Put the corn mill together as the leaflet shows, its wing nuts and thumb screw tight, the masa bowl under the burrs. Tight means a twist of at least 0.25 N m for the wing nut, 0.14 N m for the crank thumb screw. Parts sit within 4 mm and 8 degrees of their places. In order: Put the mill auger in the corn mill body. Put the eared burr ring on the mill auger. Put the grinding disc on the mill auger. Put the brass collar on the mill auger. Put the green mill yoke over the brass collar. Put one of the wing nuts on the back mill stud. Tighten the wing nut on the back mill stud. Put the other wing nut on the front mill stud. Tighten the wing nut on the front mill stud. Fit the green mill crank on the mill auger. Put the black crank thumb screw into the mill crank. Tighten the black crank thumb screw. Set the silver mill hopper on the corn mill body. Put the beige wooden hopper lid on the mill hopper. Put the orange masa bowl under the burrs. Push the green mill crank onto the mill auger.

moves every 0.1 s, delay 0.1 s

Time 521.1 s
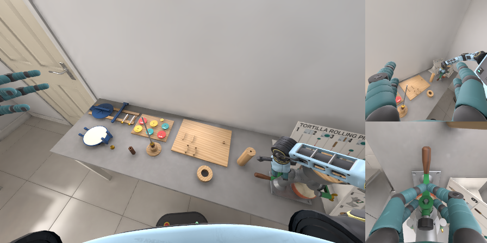C552 R616669299535593489529500596000t518494631i519507631m481521631r481478631e621572250 L408553315592507538539474411112t519566631i519434631m481434631r481566631e384591236

hold
hold
hold
hold
hold
hold
hold
hold
hold
hold
hold
Rt500501499
hold
hold
Rt500502499
hold
hold
hold
hold
hold
hold
hold
Ri500496498
hold
hold
hold
hold
Ri500497499
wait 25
Rt500496501i500503500m500498499r500502499
Rt500484502i500515501m500504500r500496500
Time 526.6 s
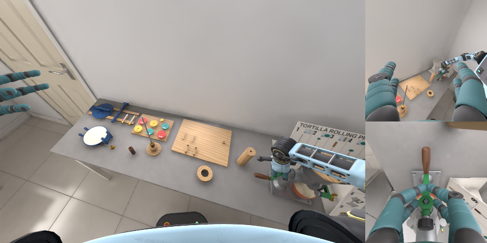C552 R616669299535593489529500596000t518494630i519507630m481521631r481478631e621572250 L408553315592507538539474411112t519566631i519434631m481434631r481566631e384591236

Rt500477501i500523501m500509500r500493500
Rt500481500m500509500r500492500
Rm500506500r500495500
hold
hold
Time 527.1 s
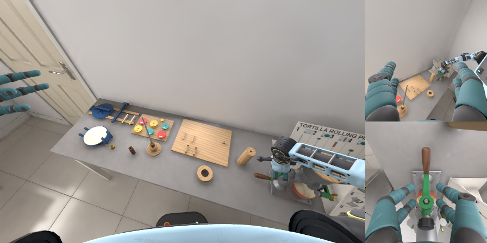C552 R616669299535593489529500596041t518471631i519528632m481529631r481471631e622572250 L408553315592507538539474411112t519566631i519434631m481434631r481566631e384591236

R499497500
R495485501
R489470501
R484459498
R482454491
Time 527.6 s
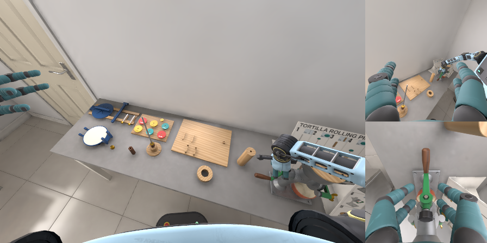C552 R614664300536593489529500596044t518470631i519530632m481530631r481470631e622570249 L408553315592507538539474411112t519566631i519434631m481434631r481566631e384591236

R482456475
R483460461
R486468455
R489475459
R493484472
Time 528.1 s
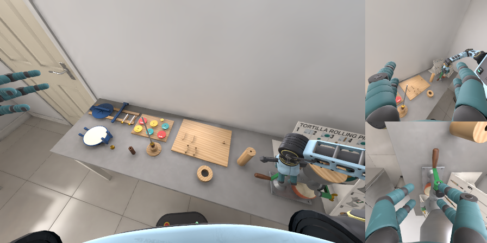C552 R607648289536593490529499596044t518470631i519530632m481530631r481470631e626555245 L408553315592507538539474411112t519566631i519434631m481434631r481566631e384591236

hold
R499497494
hold
hold
hold
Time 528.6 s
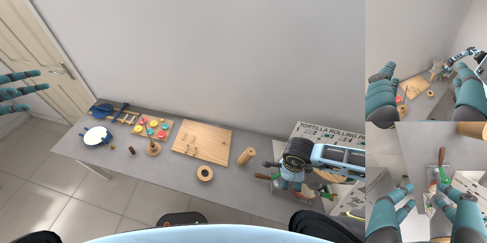C552 R606645284536593489529500596044t518470631i519530632m481530631r481470631e626549243 L408553315592507538539474411112t519566631i519434631m481434631r481566631e384591236

hold
hold
hold
hold
hold
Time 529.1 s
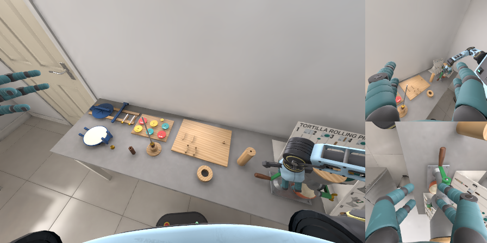C552 R606645284535593489529500596044t518470631i519530632m481530631r481470631e626549243 L408553315592507538539474411112t519566631i519434631m481434631r481566631e384591236

hold
hold
hold
hold
hold
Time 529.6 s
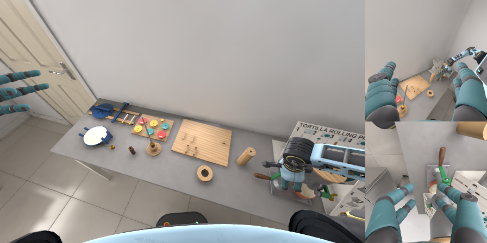C552 R606645284535593489529500596044t518470631i519530632m481530631r481470631e626549243 L408553315592507538539474411112t519566631i519434631m481434631r481566631e384591236

done
